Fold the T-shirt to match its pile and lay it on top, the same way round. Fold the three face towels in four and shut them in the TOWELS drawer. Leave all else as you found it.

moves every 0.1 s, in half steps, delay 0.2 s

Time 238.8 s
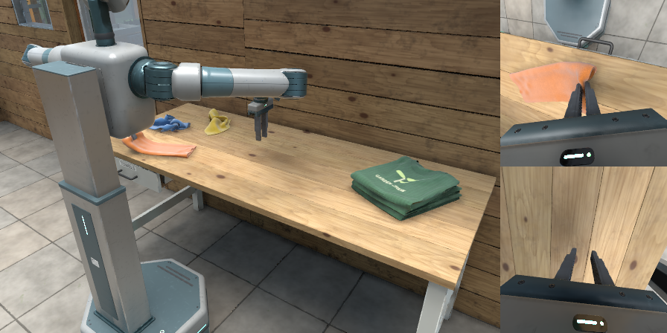C528 R509680663500600500440500420036e532595583 L347697711529595490410530530008e253591710

L422502550501514504500
L425502552503514503500
L425504553503516503500
L428506555503514503500
L429508557503514503500
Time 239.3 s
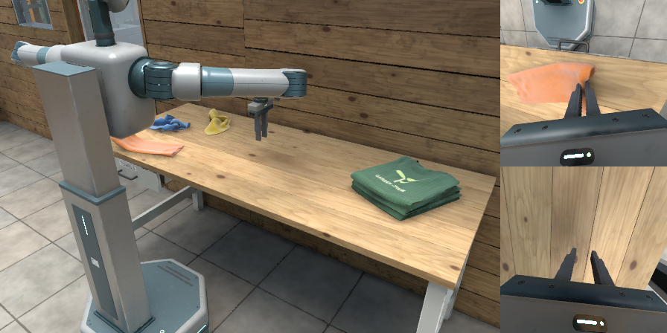C528 R508680663500600500440500420036e532595583 L331698722526596488413528539008e247587703

L431510558504512505500
L432512560504512505500
L434514561504512505500
L437518562503512503500
L443518560501510504500
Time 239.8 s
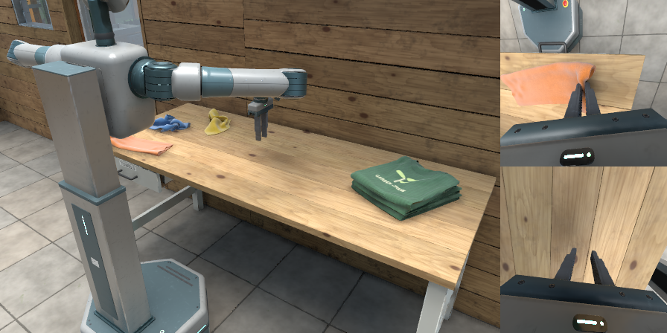C528 R508680663500600500440500420036e532595583 L318701733523597487416526547008e246586701

L458514544501508504500
hold
hold
hold
hold
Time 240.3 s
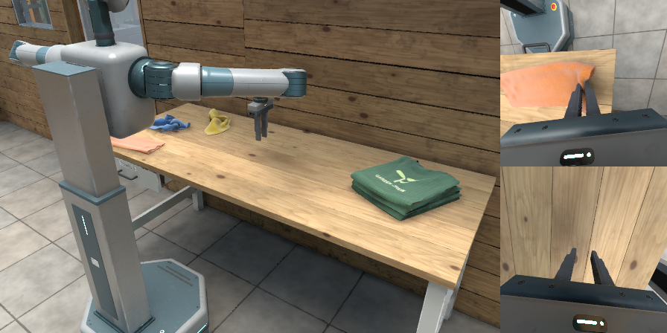C528 R508680663500600500440500420036e532595583 L310703742520597487417524551008e247587703

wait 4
L501496497
hold
hold
hold
L504478494507500508500
L509458490512496517500
L519444487517496524500
L524440483518496528500
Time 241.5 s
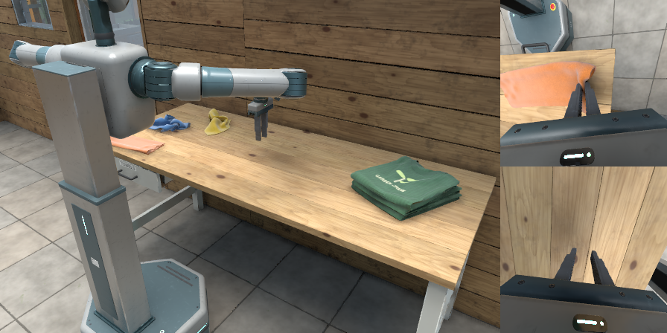C528 R508680663500600500440500420036e532595583 L310702742518598488417522551008e247586702

L529442481517496526500
L533444480515498524500
L539448478514498523500
L544452474512500523500
L545458472512500523500
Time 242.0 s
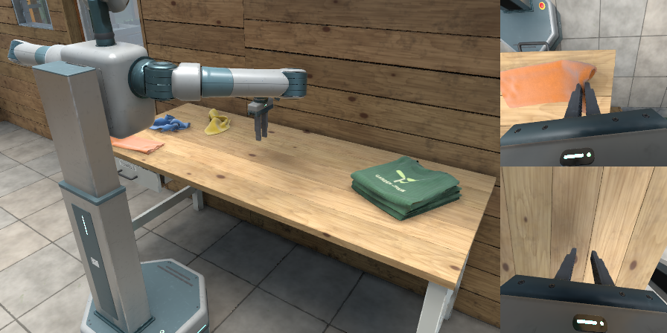C528 R509680663500600500440500420036e532595583 L315691738502600499414502550008e247585703

L549464470512500523500
L551468470514500521500
L554472466514500521500
L554476466513500519500
L556478466511500519500
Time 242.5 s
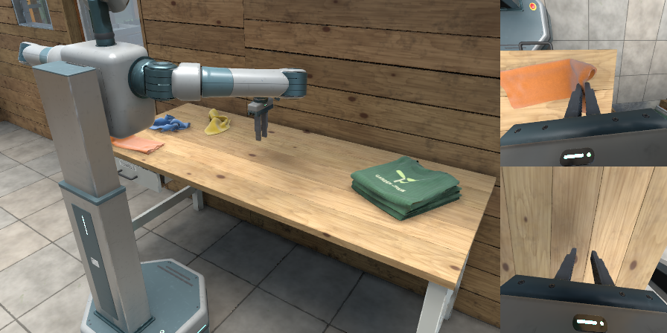C528 R509680663500600500440500420036e532595583 L325684733487599508414485550008e256590712

L556482466511500519500
L556486466512500521500e602540573
L558492465512500521500e614540573
L558498465512500521500
L557502463511500519500
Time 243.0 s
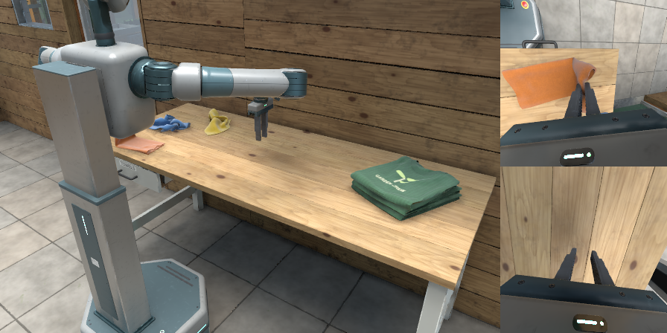C528 R509680663500600500440500420036e532594583 L336680727474595516417470548008e273598725

L557506463511500519500e630540557
L555510464511500519500e639532551
L556512466512500521500e649520550
L554514466512500521500e654514542
L554518466512500523500e658514534
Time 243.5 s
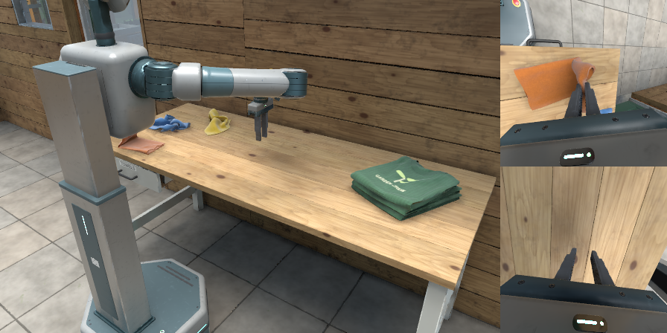C528 R509680663500600500440500420036e532595583 L347682720462590522422456545008e299605736

L550524468512500523500e657508526
L549528470514500523500e656510516
L543534472514500523500e650512505
L540540475514500523500e647514496
L534546477515500524500e642516489
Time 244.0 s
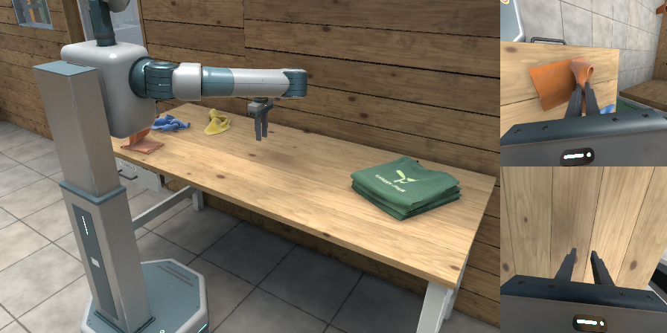C528 R509680663500600500440500420036e532594583 L358686714449581530430441540008e329608741

L529552481515500524500e637520480
L520556485516500526500e631520474
L515554488515500524500e618524467
L508540493510500518500e584514475
Le547510484
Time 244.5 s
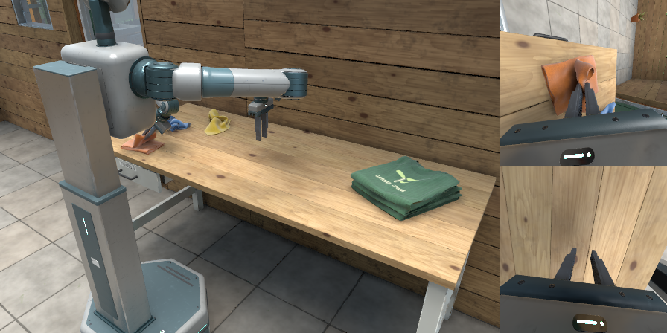C528 R509681663500600500440500420036e532594583 L364696710436567537442426534008e356612737

L499508498503500503500
hold
hold
hold
hold
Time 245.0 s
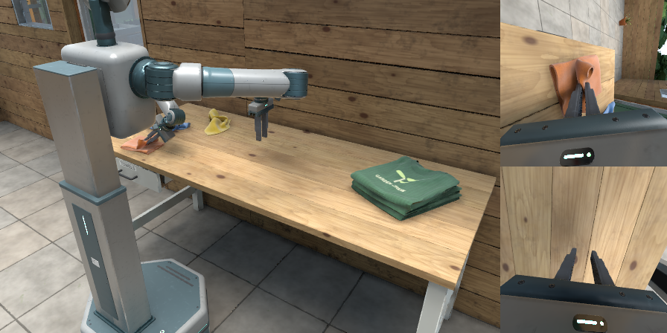C528 R509680663500600500440500420036e532594583 L365700710432562540446421531008e362613735

hold
L496498501
hold
L496500501
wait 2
L500504500502498506500e517502494
L504508499505498507500e532502489
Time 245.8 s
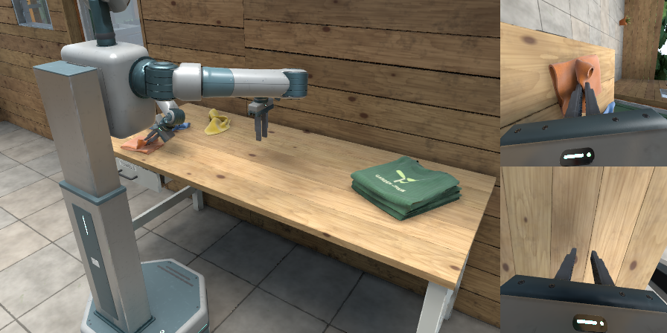C528 R509680663500600500440500420036e532594583 L365701710432562540446421531008e362613735

L504508499505498507500e532502489
L503504497
hold
hold
hold
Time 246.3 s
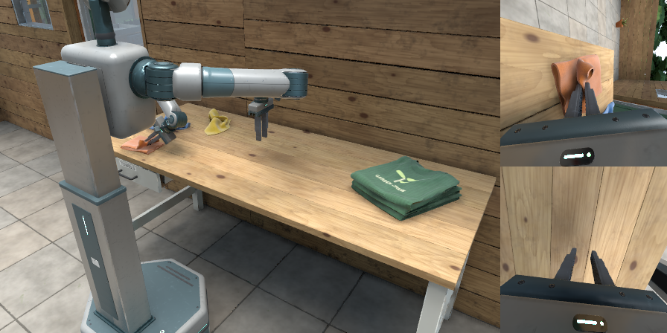C528 R509681663500600500440500420036e532595583 L366702710430559540449419529008e366613734

hold
L498498501500500500505
L498496501
L498496501500502500506
L497496499
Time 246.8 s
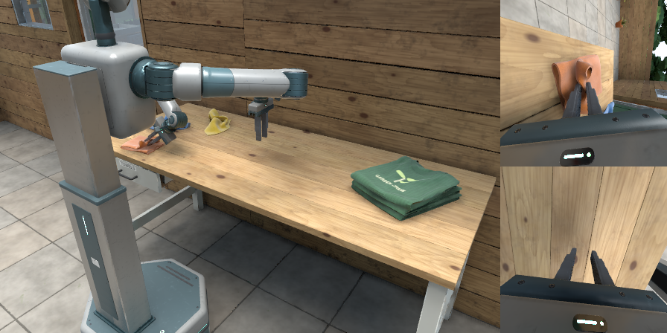C528 R509681663500600500440500420036e532594583 L366702710430559540449419529013e366613734

L497496499500502500507
L497496499
L497496499
hold
hold
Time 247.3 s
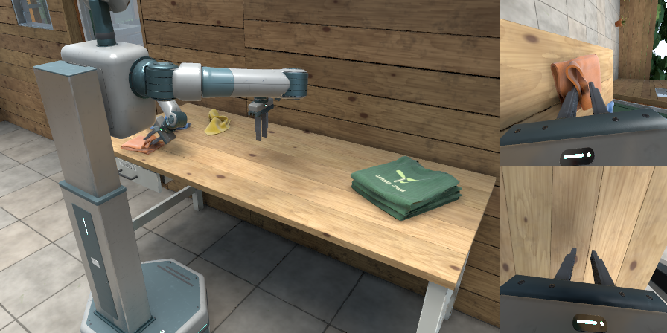C528 R509681663500600500440500420036e532594583 L365701710430559541449419529026e366613734

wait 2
L516496490497500499500
L535496479497498497500e538488489
L551494470495498493500e554476485
L556492466494498487500e551466489
L556486466490500482500
L553482465486500477500
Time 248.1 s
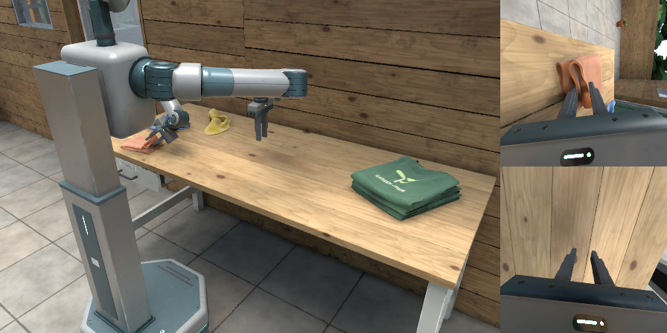C528 R509680663500600500440500420036e532594583 L371701707431561539447421530026e373610732

L543478472484500472500
L534474482482500466503
L523474492479500465500
L516474497479500463500
L508472499479500463500
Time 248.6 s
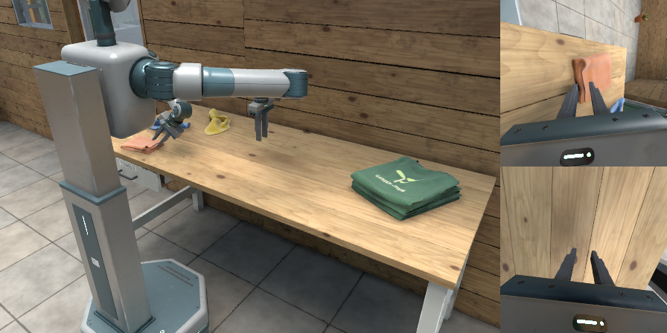C528 R509681663500600500440500420036e532594583 L381697701443575533435434537029e369603735

L505468502479500463503
L504462505479498463500
L503458508479498463500
L503452508479500463500
L501448510479500463504
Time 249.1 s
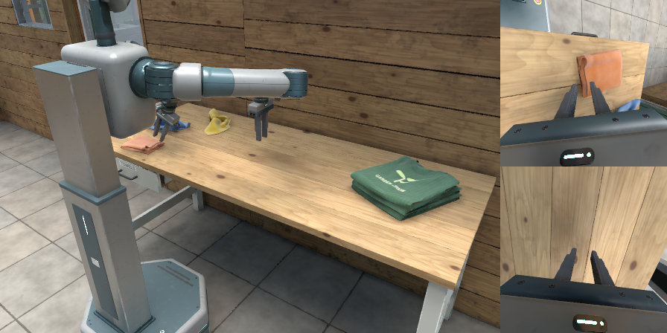C528 R509681663500600500440500420036e532594583 L383691702464591520421459545032e348595742

L498444511479500463500
L498446513481500464500e364458499
L497460510487500475500e401470496
L498476505493500486500
hold
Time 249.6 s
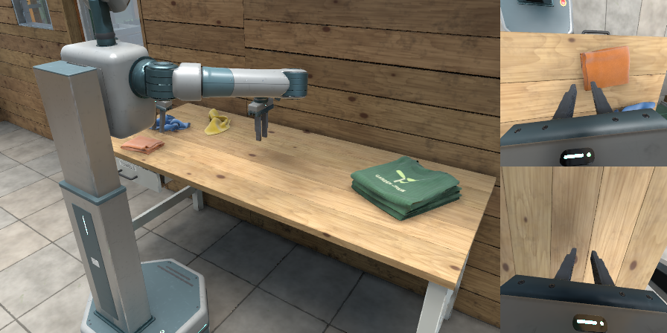C528 R509681663500600500440500420036e532595583 L383681704488599506414487549036e322587743

hold
L499498498
hold
hold
hold
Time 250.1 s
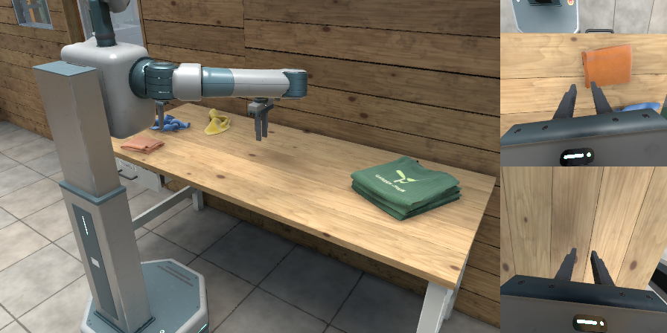C528 R509680663500600500440500420036e532595583 L383679705492600504413491549036e319586743

hold
L499500496
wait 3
L497488533497502499505
L497478565497504497511
L495472595496506495500
L494470604497508492505
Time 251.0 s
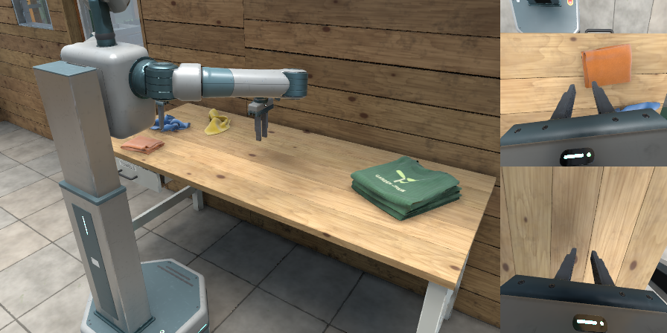C528 R509681663500600500440500420036e532595583 L383678708493600503414492550047e316585743

L493472608497508492500
L496474609497508492505
L493478608498506494500e458482489
L494482610498506494504
L494488610498506494500
